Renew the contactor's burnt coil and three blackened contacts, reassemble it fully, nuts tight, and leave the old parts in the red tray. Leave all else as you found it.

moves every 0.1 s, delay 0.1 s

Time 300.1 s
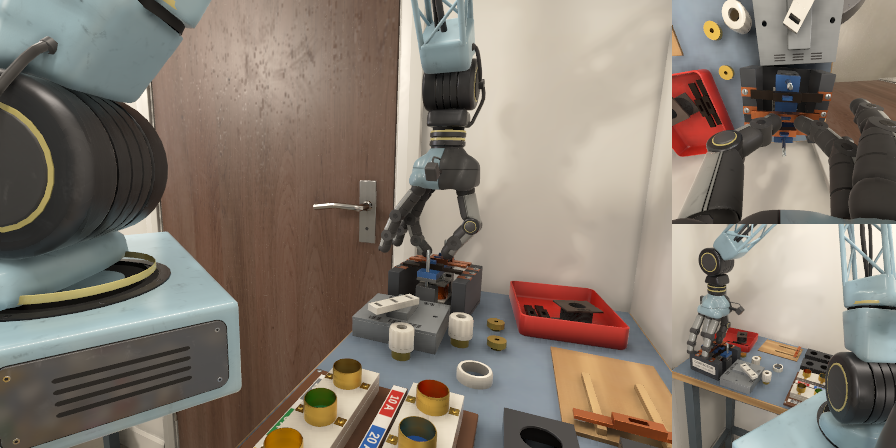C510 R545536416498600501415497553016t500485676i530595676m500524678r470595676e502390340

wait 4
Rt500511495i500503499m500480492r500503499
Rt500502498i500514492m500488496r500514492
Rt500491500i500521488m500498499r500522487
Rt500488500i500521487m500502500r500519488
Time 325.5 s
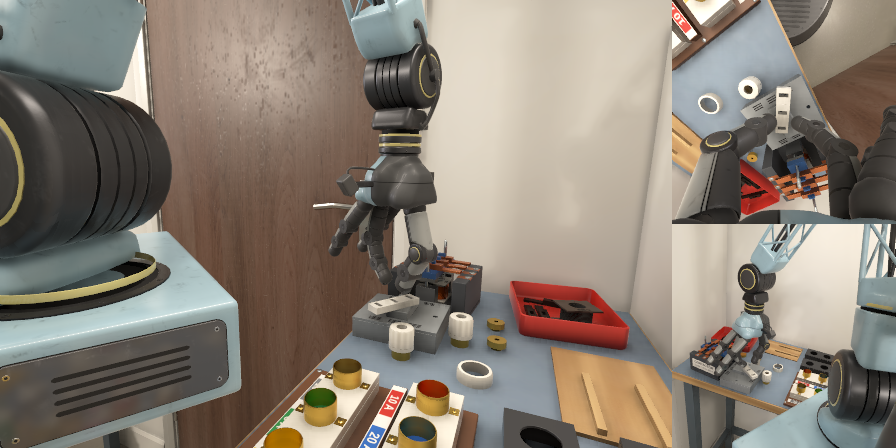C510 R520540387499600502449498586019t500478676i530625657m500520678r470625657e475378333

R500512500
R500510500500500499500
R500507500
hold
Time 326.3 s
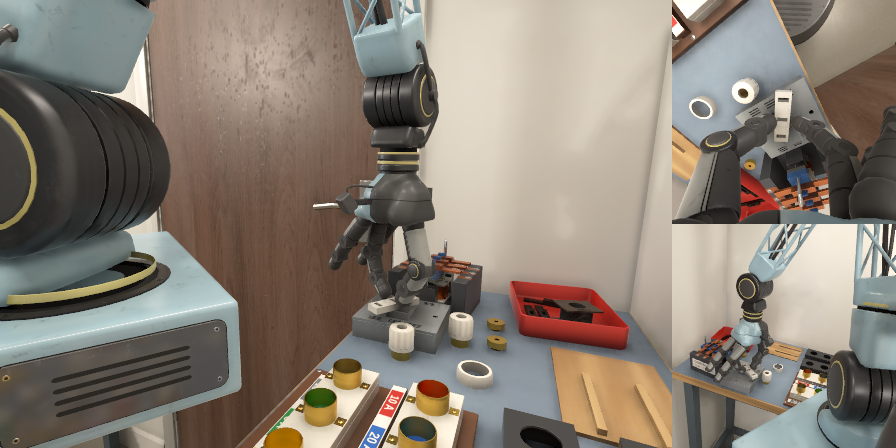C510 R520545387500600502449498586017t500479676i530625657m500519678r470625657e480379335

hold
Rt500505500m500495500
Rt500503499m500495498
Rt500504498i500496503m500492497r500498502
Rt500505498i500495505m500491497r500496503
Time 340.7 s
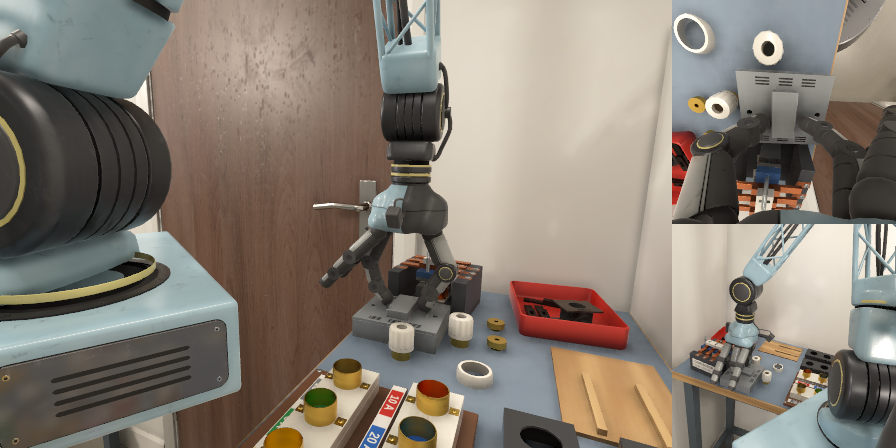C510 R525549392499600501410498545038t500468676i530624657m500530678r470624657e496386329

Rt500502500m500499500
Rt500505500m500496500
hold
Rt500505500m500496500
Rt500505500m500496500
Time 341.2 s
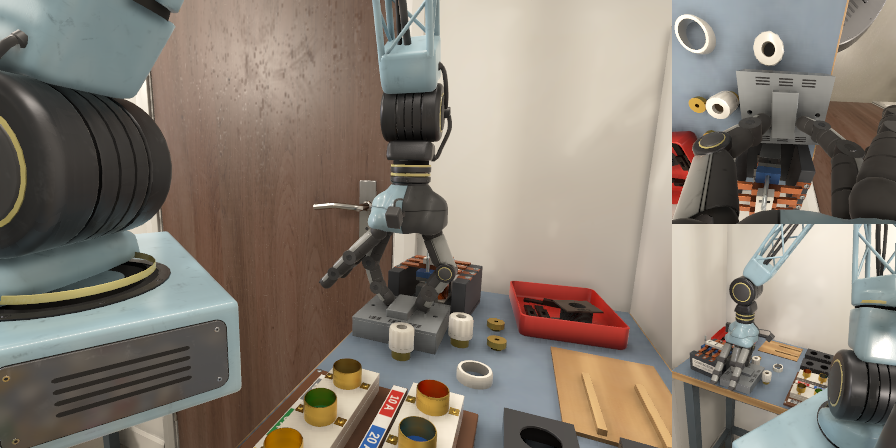C510 R525549392499600501411499545031t500471676i530624657m500526678r470624657e496386330

Rt500504499m500495499
Rt500513495i500496503m500481493r500495505
Rt500521492i500493506m500469487r500493506
Rt500523490i500493506m500466484r500493506
Rt500523491i500492506m500465484r500492506
Ri500492506r500492506
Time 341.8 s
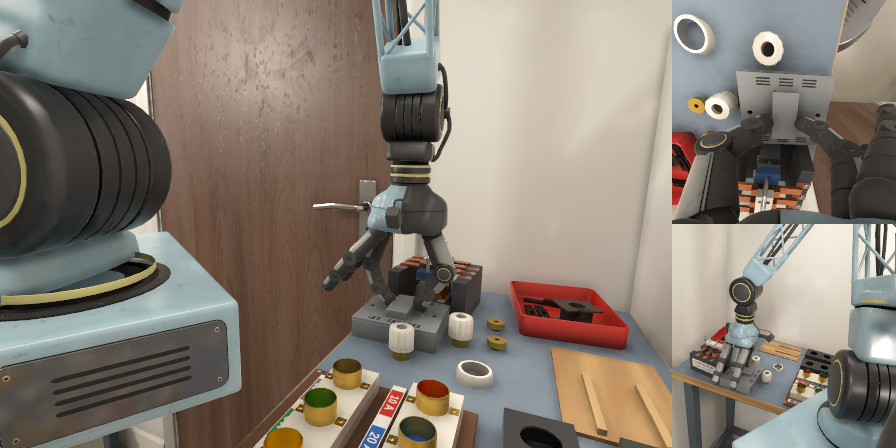C510 R525549392499600501411498545028t500474675i530618663m500524677r470618663e496387330

Ri500492506r500492506
Ri500492505r500492505
Ri500492505r500492505
R500500500i500494504r500493504
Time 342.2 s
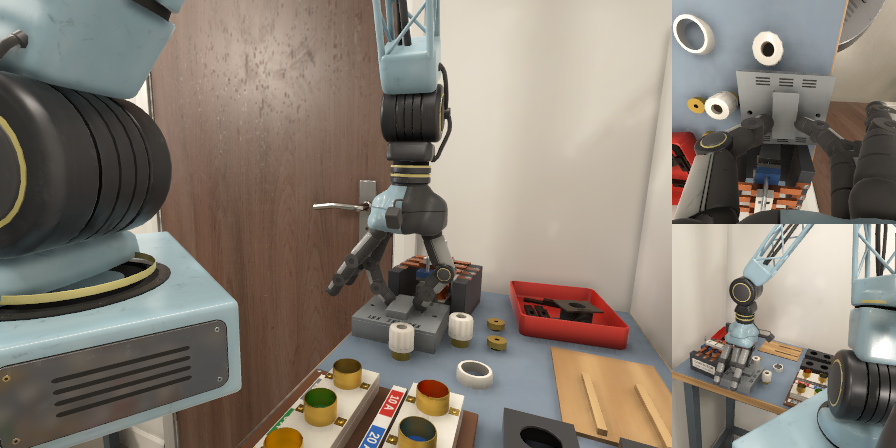C510 R525549392498600501411498545027t500474675i530606671m500524677r470607670e496387329

R500498500i500493504r500493504
R500496500
R500495500i500498501r500495502
R500494500i500498501
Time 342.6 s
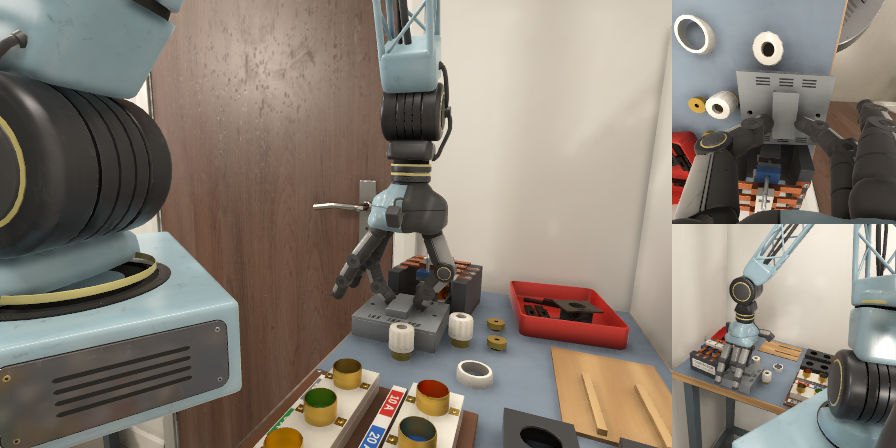C510 R525548392498600501411498545027t500474675i530600674m500524677r470601674e495386329

R500494500i500498501r500497501
R500495500r500496502
R500498500
hold
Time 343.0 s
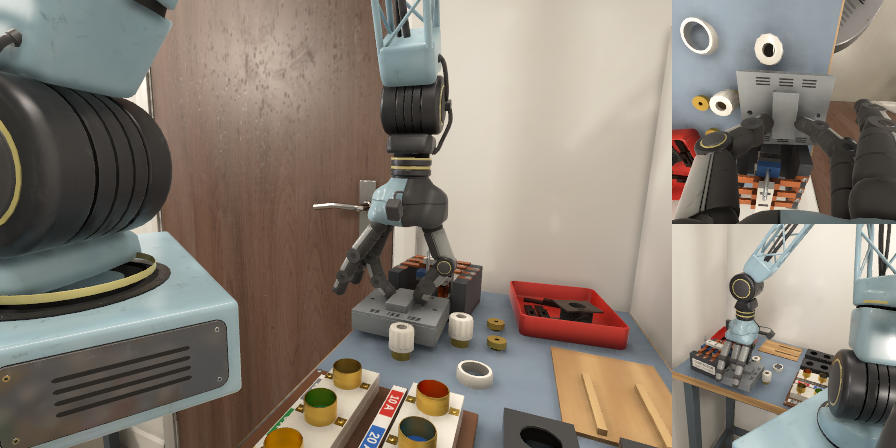C510 R525546392498600501411498545027t500474675i530599675m500524677r470595676e494385328

hold
hold
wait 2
R500493500
R500486500
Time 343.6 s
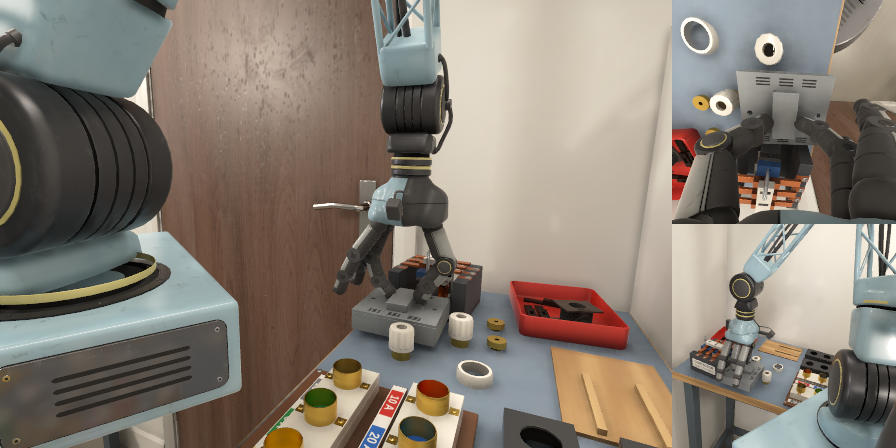C510 R525546392498600501411498545027t500474675i530599675m500524677r470594677e493385328

R500477500
R500470499
R500467499
R500468500499501500500
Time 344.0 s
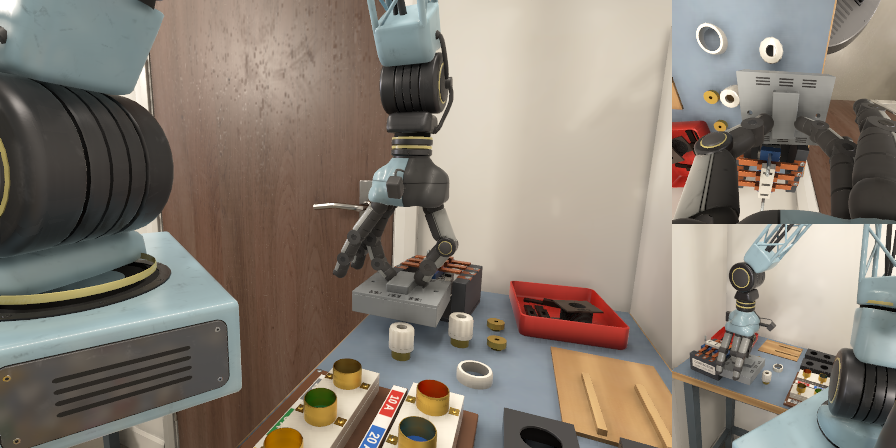C510 R525536392499600501410498545027t500474675i530599675m500524677r470594677e481380325

R501470502499503501500
R501474502500504501500e477493501
R502481501500504500500e484495501
R502488501500504500500e490497502
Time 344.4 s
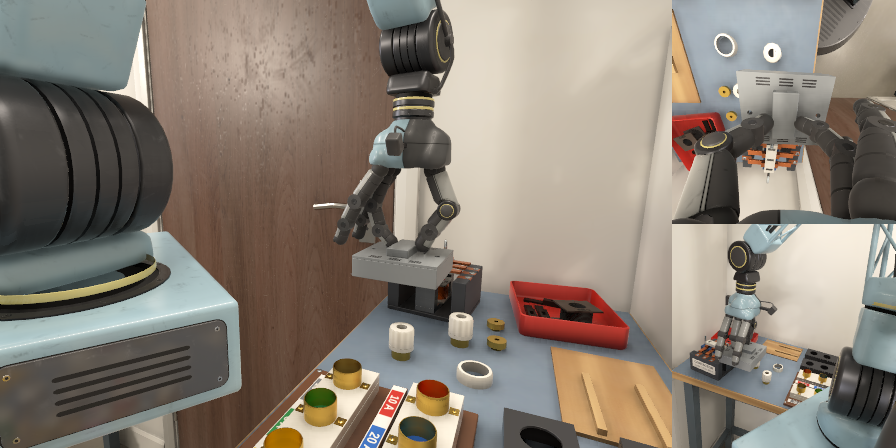C510 R526523392498600501413498549027t500474675i530599675m500524677r470594677e470377326

R504489505500509500500e492499504
R507487508500516500500e495499506
R511488512500526500500e503501507
R515492516500534500500e511503508
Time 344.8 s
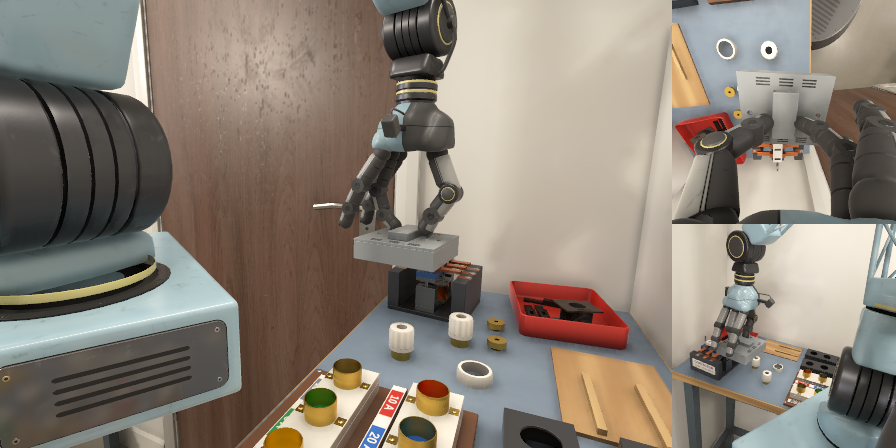C510 R529518396499600501427498568027t500474675i530599675m500524677r470594677e469376328

R517495518500538500500e516505508
R516497518499538500500
R516497518500538500500
R516498518500538499500
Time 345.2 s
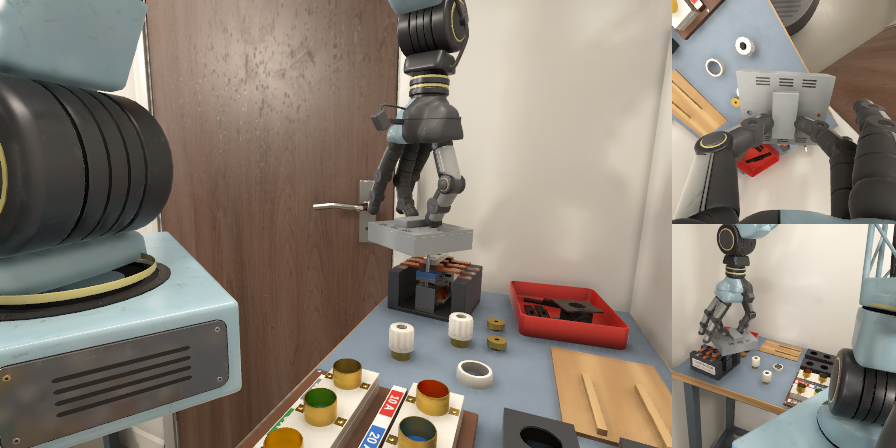C510 R536517403499600501475499597027t500474675i530599675m500524677r470594677e476378332

R516498518500539499500
R517497519500539500500
R517500519500538500500
R516504517500536500500
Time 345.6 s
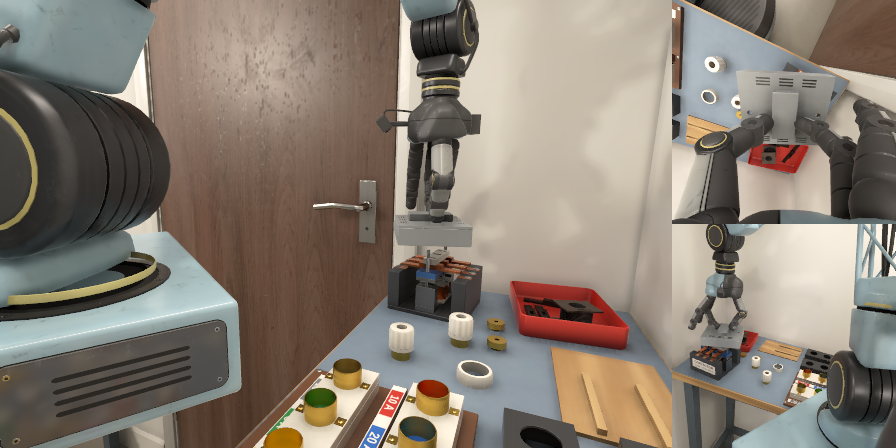C510 R543516411499600501532500595027t500474675i530599675m500524677r470594677e483381338

R510513512500526499500
R505521506501512499500
R501522501501503500500
R500515499
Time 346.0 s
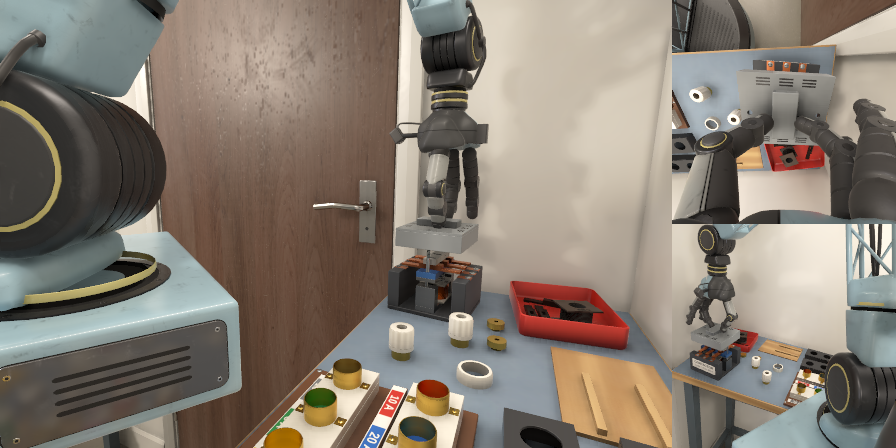C510 R546524415499600501554500584027t500474675i530599675m500524677r470594677e490384342

R500507500500500499500
hold
hold
hold
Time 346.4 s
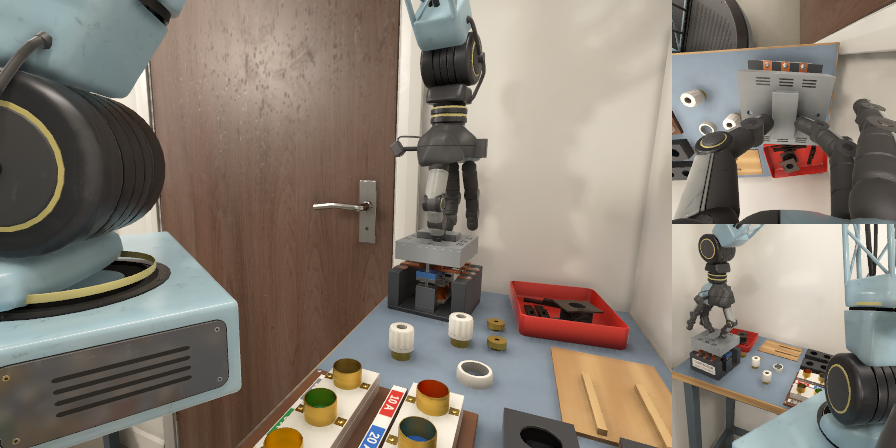C510 R546526415500600501554499584027t500474675i530599675m500524677r470594677e490384342

hold
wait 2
R499502500
R499504499501500500500
R499506499
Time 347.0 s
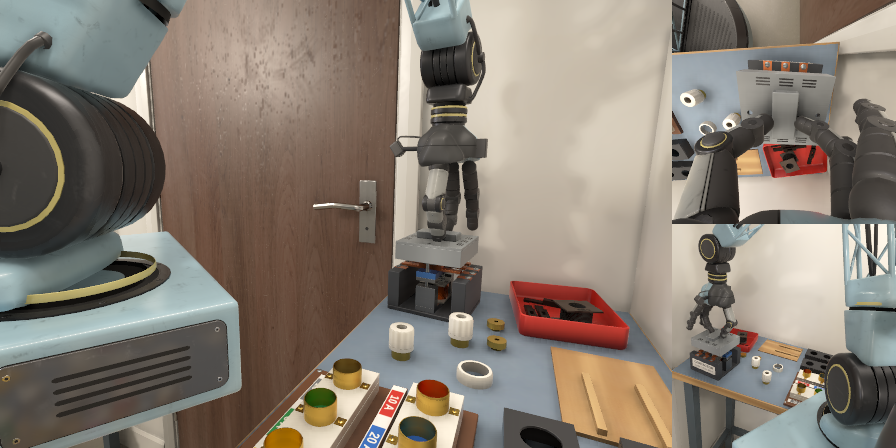C510 R546527415500600501554499584027t500474675i530599675m500524677r470594677e491384342

R500506499
R500507500
R500505500
R500502500
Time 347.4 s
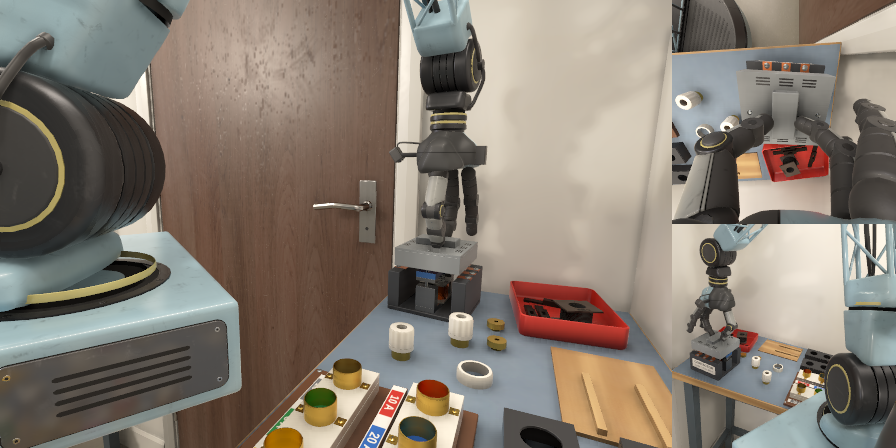C510 R546529415500600502554499584027t500474675i530599675m500524677r470594677e492385343

R500500500
R500500500
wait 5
R500501500
R500503500
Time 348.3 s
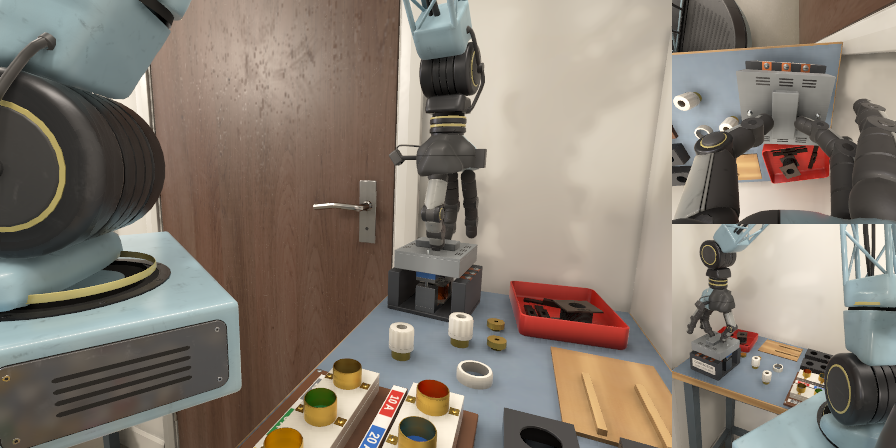C510 R546530415500600502554499584027t500474675i530599675m500524677r470594677e493385343

R500504500e506503498
R500504500
R500503500
hold
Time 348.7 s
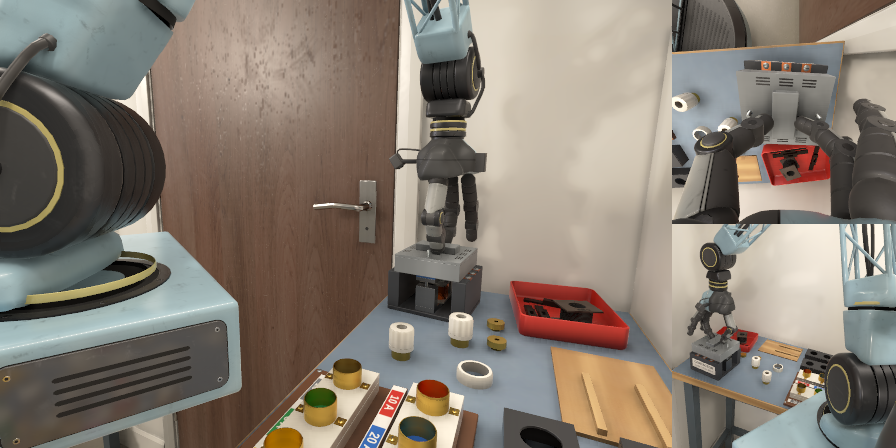C510 R546532415500600502554499584027t500474675i530599675m500524677r470594677e495386342

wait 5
Rt500511497m500481494
Rt500499500m500499500
Rm500501500
hold
Rt500499500
Rm500501500
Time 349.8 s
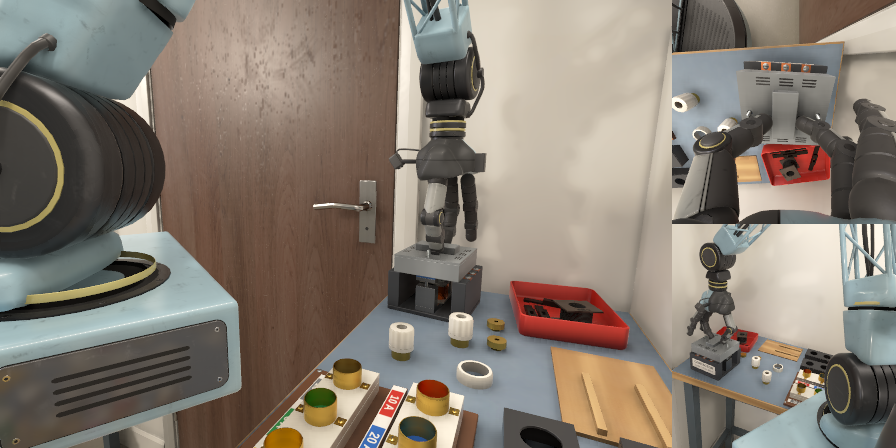C510 R546532415500600502554499584033t500471675i530599675m500527678r470594677e494386343

Rt500499500
Rt500499500
hold
Rt500498500
hold
R500498500
R500492500
R501485497500504500500t500501500
R501479494500512500500t500500501i500510494r500511494
